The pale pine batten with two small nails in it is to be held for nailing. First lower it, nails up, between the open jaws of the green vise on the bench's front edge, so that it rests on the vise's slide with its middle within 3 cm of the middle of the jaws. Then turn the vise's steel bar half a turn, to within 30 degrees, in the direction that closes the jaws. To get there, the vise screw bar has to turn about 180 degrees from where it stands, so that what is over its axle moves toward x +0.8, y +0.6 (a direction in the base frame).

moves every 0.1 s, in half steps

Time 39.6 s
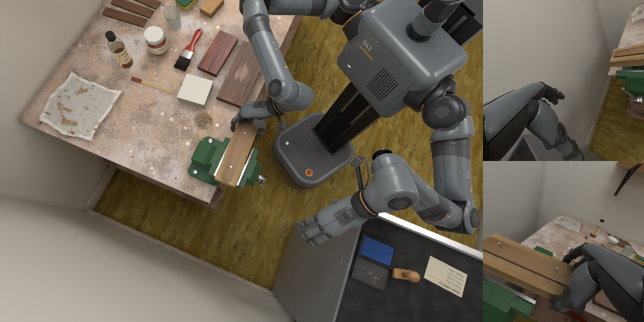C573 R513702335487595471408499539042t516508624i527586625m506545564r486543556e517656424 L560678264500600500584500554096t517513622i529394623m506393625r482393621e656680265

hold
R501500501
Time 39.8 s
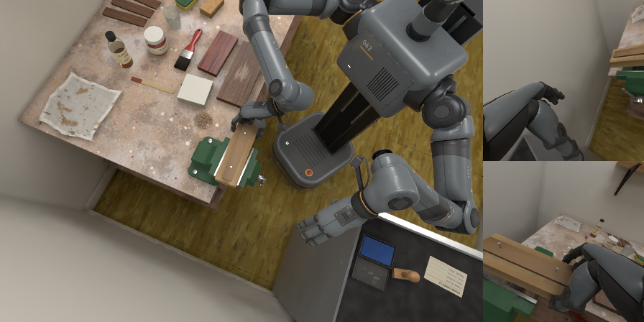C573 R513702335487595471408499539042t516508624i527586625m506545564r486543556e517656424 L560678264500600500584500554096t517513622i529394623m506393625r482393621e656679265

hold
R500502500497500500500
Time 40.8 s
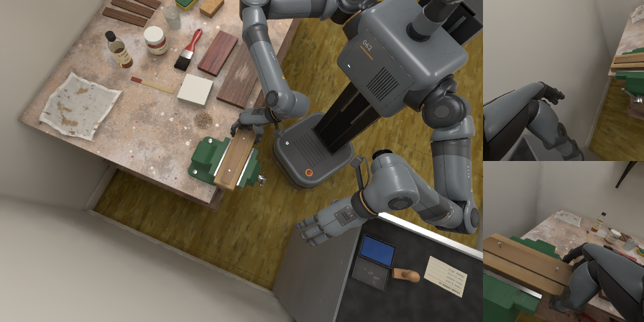C573 R513712334488595470409501542042t516508624i527586625m506545564r486543556e517661422 L560678264500600500584500554096t517513622i529394623m506393625r482393621e656679265

R499538496
R497536494
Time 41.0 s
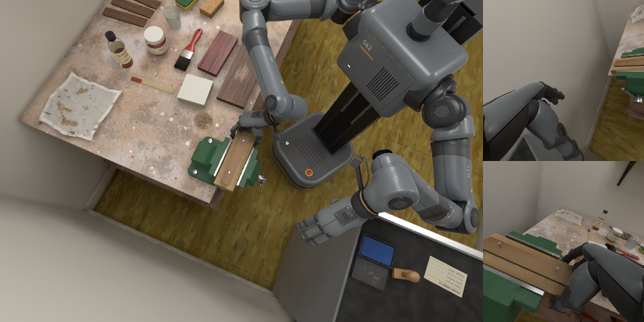C573 R513717333488595470409501542042t516508624i527586625m506545564r486543556e517663422 L560678264500600500584500554096t517513622i529394623m506393625r482393621e656679265

R497530494
R499522496
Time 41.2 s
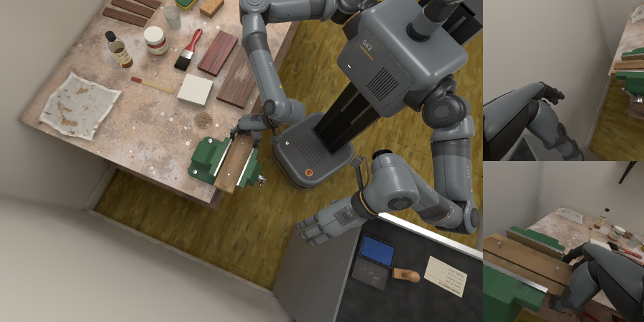C573 R513720333488595470409501542042t516508624i527586625m506545564r486543556e518664421 L560678264500600500584500554096t517513622i529394623m506393625r482393621e656679265

R500518497
R500512500
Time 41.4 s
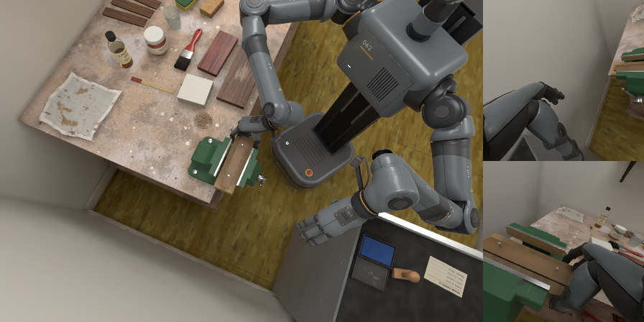C573 R513723332488595470409501542042t516508624i527586625m506545564r486543556e518665420 L560678264500600500584500554096t517513622i529394623m506393625r482393621e656679265

hold
hold
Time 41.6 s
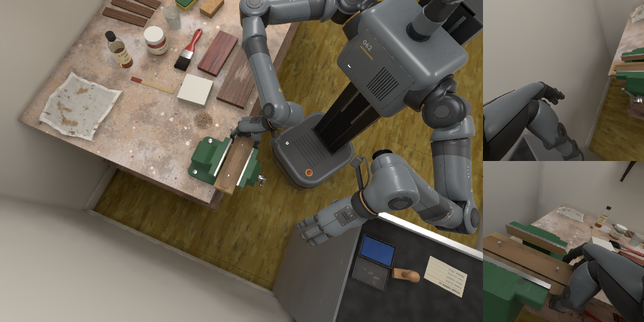C573 R513723332488595470409501542042t517508624i527587625m506545564r486543556e518666420 L560678264500600500584500554096t517513622i529394623m506393625r482393621e656679265

hold
R500500500500500500500t504524498i498477498 L495506507504500504500
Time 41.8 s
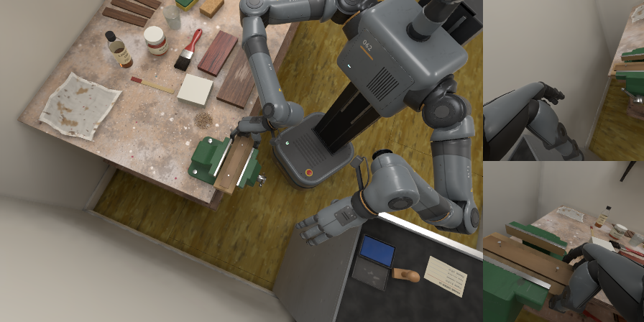C573 R512723332488595470409501542042t517508624i527587625m506545564r486543556e518666421 L560678264500600500584500554096t517513622i529394623m506393625r482393621e656679265

Rt499500500i500499500 L489514515508498512500
Rt500499500i500501500 L482522522513498518500
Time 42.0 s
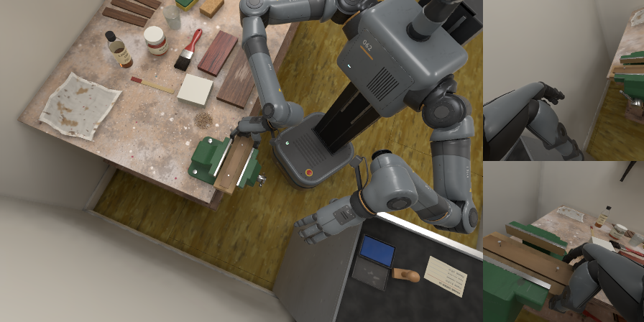C573 R512723332488595470409501542043t516507624i527587625m506545564r486543556e518666420 L559679266496600503584502555096t517513622i529394623m506393625r482393621e657681266

Rt500499500i500501500 L477528526519498524500
Rt500499500i500501500 L477530526521496527500
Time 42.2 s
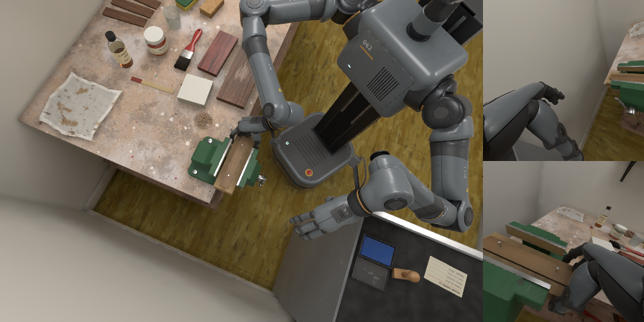C573 R512723332488595470409501542045t516505624i527589625m506545563r486543556e518666420 L557681268490599508583504555096t517513622i529394623m506393625r482393621e658686267

Rt500498500i500502500 L479528524521496527500
Rt501491500i501509500m500499505r500498504 L480532526521496527500
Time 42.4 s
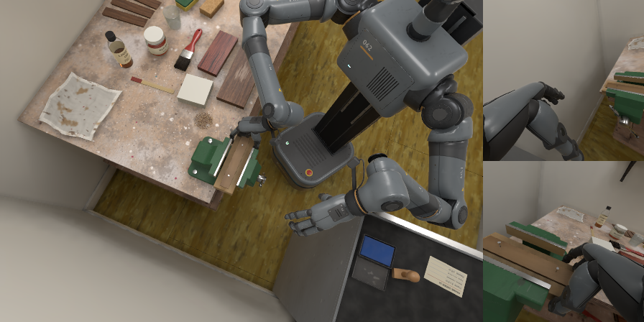C573 R512723332488595470409501542047t516504624i527590625m506545563r486543556e518666420 L554685272477596518581509558096t517513622i529394623m506393625r482393621e660692270

R501498501t501487499i501511500r500499505 L480536529521496527500
R504488507t501490500i501510500m500499510r500499505 L479540530521496527500
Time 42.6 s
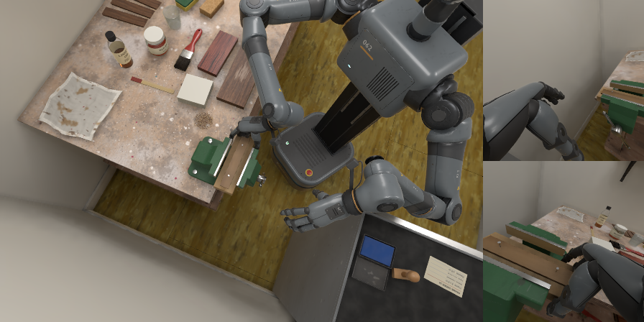C573 R513723332488595470409501542057t517497624i528597625m506544567r487542559e518666421 L551689275467591525579512560096t517513622i529394623m506393625r482393621e662699274

R506478516i500503500m500501508r500499506 L481542533521498527500
R509466525m500500507r500499505 L482546537521498527500
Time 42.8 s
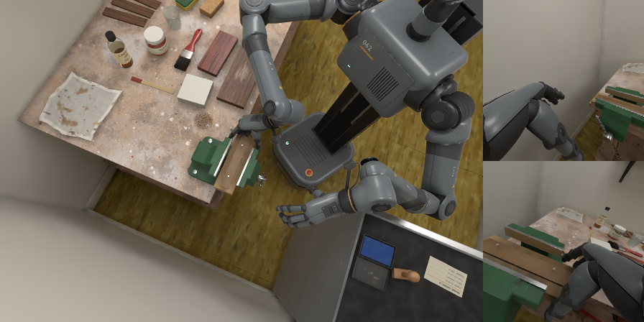C573 R513721334488595470409501542065t517492623i529602625m506544573r487541562e517664422 L548693279458585532577515562096t517513622i529394623m506393625r482393621e665705279

R511458530m500500502r500499504 L484546539520496528500
R504452534r500499502 L486548542520496528500
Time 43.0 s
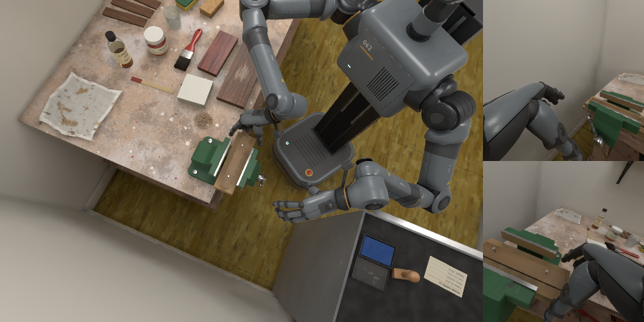C573 R514716337487595470409501542064t517492623i528600625m506544575r487541565e517662425 L546697283449577538575518564096t517513622i529394623m506393625r482393621e667712285

R494450538 L489552548521496527500
R481446541r500500501 L493550552521498527500
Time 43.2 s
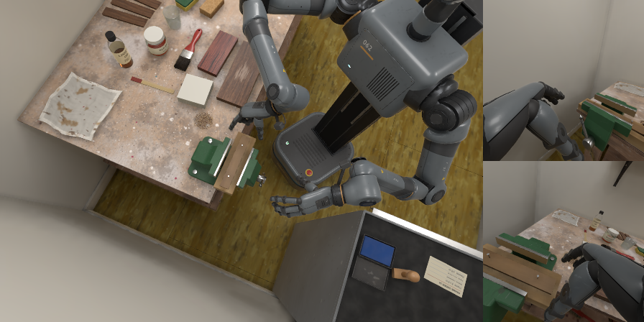C573 R514711341488595470409501542063t517492623i528600625m506544575r487540566e517659430 L545703288441568543572520567096t517513622i529394623m506393625r482393621e670719293

R474444542 L496548555521498527500
R477454534 L501544561521496527500
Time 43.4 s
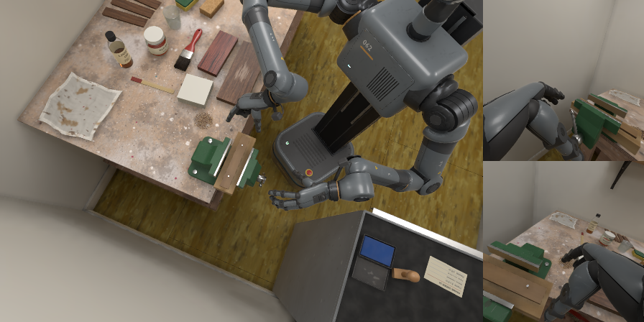C573 R512706345488595470409501542063t517492623i528600625m506544575r487540566e518655435 L544706293436561546570522568096t517513622i529394623m506393625r482393621e673724303

R483472523 L506536564521496527500
R491486511 L512530562523498528500
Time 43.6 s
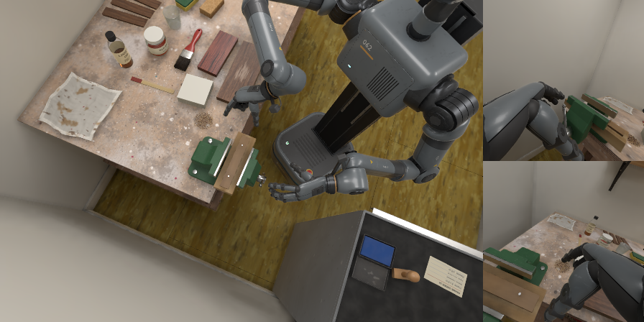C573 R509701349488595470409501542063t517492623i528600625m506544575r487540567e518653439 L545711301428548550565523572096t517513622i529394623m506393625r482393621e676728314

L514530557524498527500
R501500499 L512542546523498525500
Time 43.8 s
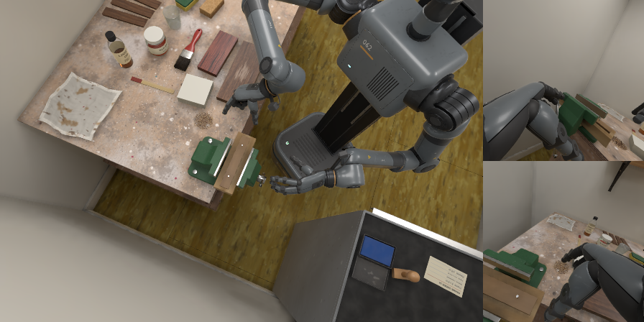C573 R509701349488595470409501542063t517492623i528600625m506544575r487540567e519653439 L546713307423535553562524575096t517513622i529394623m506393625r482393621e681729324

L507552534520498525500
L503552519515498519500
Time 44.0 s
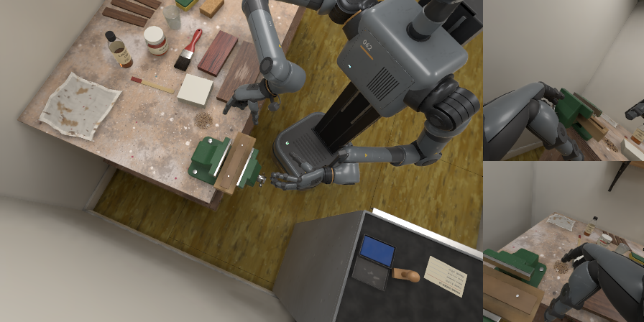C573 R509701349488595470409501542063t517492623i528600625m506544575r487540567e518653439 L547717311420526554560524577096t517513622i529394623m506393625r482393621e684729329

L500540506509498510500
L500520500
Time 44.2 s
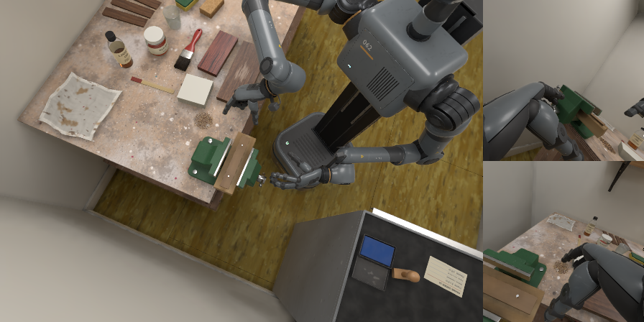C573 R509701349488595470409501542063t517492623i528600625m506544575r487540567e518653439 L547722312418518554557524579096t517513622i529394623m506393625r482393621e685728329

L500506500501500501500
hold
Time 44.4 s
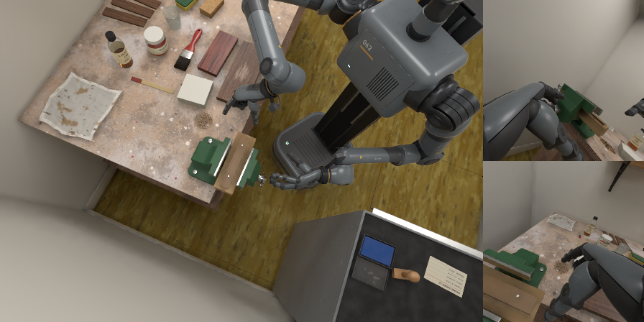C573 R509701349488595470409501542063t517492623i528600625m506544575r487540567e518653439 L547723312418517555557523579096t517513622i529394623m506393625r482393621e685728329

hold
hold
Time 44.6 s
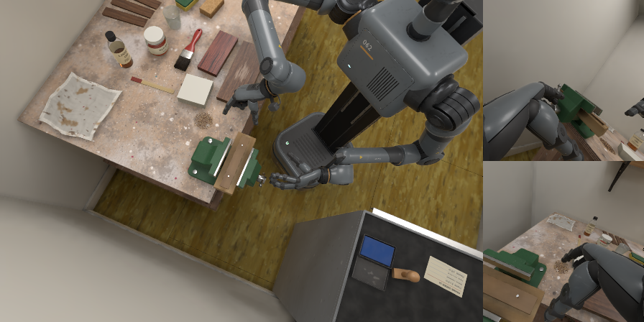C573 R509701349488595470409501542063t517492623i528600625m506544575r487540567e518653439 L547723312418517555557523579096t517513622i529394623m506393625r482393621e685728329

L500500500t517491502i501493497m500497500
Lt548462497i502482491m500484497r499493497
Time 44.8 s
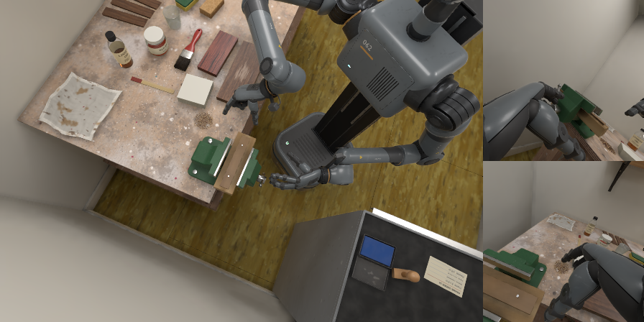C573 R509701349488595470409501542063t517492623i528600625m506544575r487540567e518653439 L547723312418517555557523579096t526509623i529391622m506391625r482393621e685728329

Lt560431480i503470480m500468489r498480491
Lt540411460i503471477m500468485r497474486
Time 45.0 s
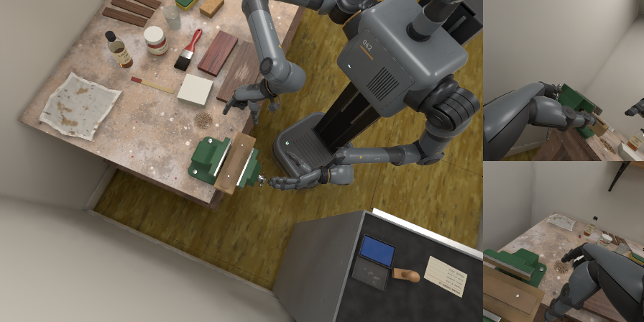C573 R509701349488595470409501542063t517492623i528600625m506544575r487540567e518653439 L547723312418517555557523579080t573467614i532372611m506370619r481380616e685728329

Lt498416454i502482484m500471481r497473482
Lt479446468i501493493m500486489r498485489
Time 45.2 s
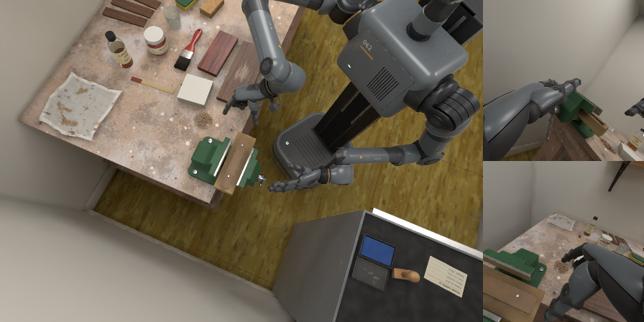C573 R509701349488595470409501542063t517492623i528600625m506544575r487540567e518653439 L547723312418517555557523579038t576411581i533360600m506353607r479363605e685728329

Lt485480489i500496496m500493494r499490491
Lt492497502i500502502m500505504r500497497
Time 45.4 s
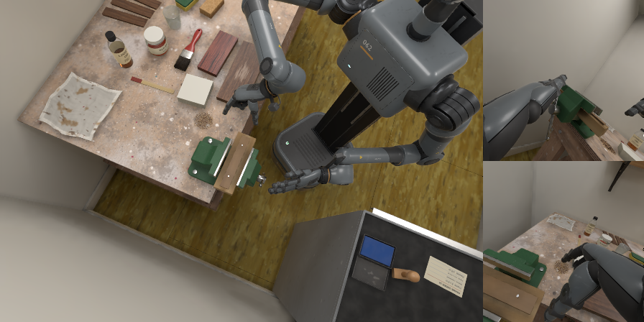C573 R509701349488595470409501542063t517492623i528600625m506544575r487540567e518653439 L547723312418517555557523579030t564401576i533358598m506350605r478359601e685728329

Lt494507511i499511510m500550521r503524515
Lt486513515i497524519m500597501r507578514
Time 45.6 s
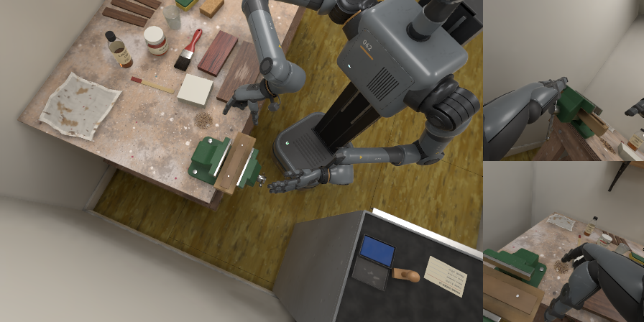C573 R509701349488595470409501542063t517492623i528600625m506544575r487540567e518653439 L547723312418517555557523579024t563403580i533362602m506362614r479362604e685728329

Lt477518515i497525517m500598461r509601476
Lt479515509i498519511m500561444r506575443
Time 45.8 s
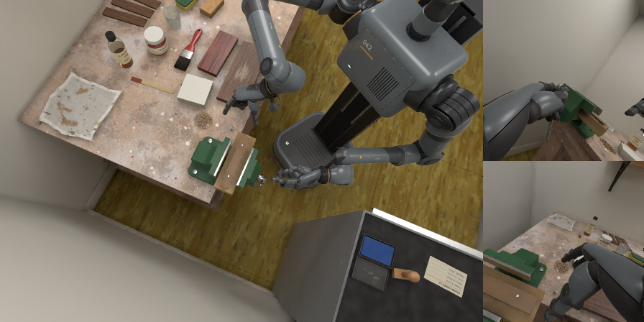C573 R509701349488595470409501542063t517492623i528600625m506544575r487540567e518653439 L547723312418517555557523579000t547415592i530383617m506454595r487450601e685728329

Lt485510504
Lt493505501i499505502m500502486
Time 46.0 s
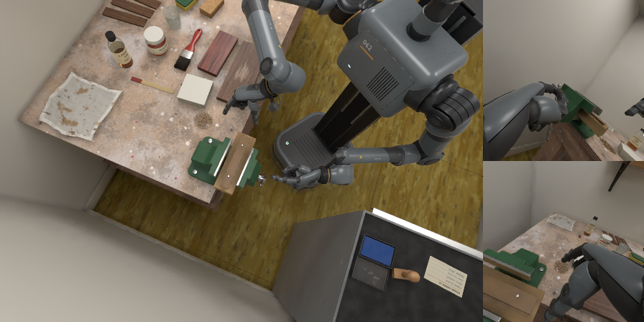C573 R509701349488595470409501542063t517492623i528600625m506544575r487540567e518653439 L547723312418517555557523579000t537421594i530388619m506460571r487462563e685728329

Lt497503500m500500493r500500493
L497500500t498501499m500499495
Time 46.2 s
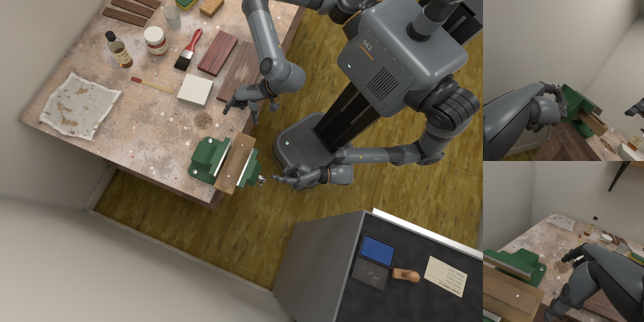C573 R509701349488595470409501542063t517492623i528600625m506544575r487540567e518653439 L547723312418517555557523579000t536422594i530390620m506460567r487463560e685728329

L489498499t499501501
L479498500501500501500r500500499
